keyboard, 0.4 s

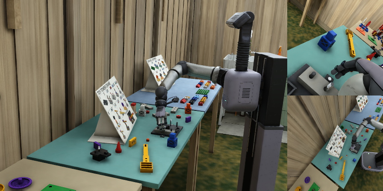R 136 608 1704, 23 97 -8, -33 0 -95, 52, tips 13 7 105, 19 71 106, 5 72 105, -9 34 51. Base. Camera 651, 1 25 97, 100 -4 0

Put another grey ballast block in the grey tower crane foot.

> a9 r62 w53 e4 j1 thumb 0 1 0 middle 0 -2 0 ring 0 0 1
